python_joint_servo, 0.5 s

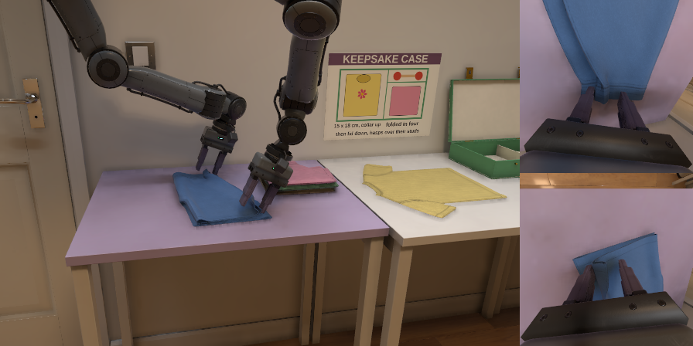R joints 60 16 -115 61 -54 15 74, 358 -112 33, -40 20 -90, -80 40 45, 44. L joints 16 -1 -23 59 24 -97 60, 414 176 38, -34 17 -93, -82 42 38, 44. Torso joints 768. Base. Camera -261 -843 455, 62 71 -33, 76 -66 1
right.servo_j([1.042, 0.281, -2.012, 1.065, -0.950, 0.259, 1.292])
right.gripper.move(0.044)
left.servo_j([0.276, -0.021, -0.399, 1.035, 0.417, -1.697, 1.049])
left.gripper.move(0.044)
torso.move(0.768)
base.move(0.000, 0.000, 0.000)

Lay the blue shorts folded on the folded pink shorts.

right.servo_j([1.051, 0.324, -2.009, 1.196, -0.903, 0.054, 1.360])
left.servo_j([0.213, -0.028, -0.350, 1.138, 0.422, -1.604, 1.020])
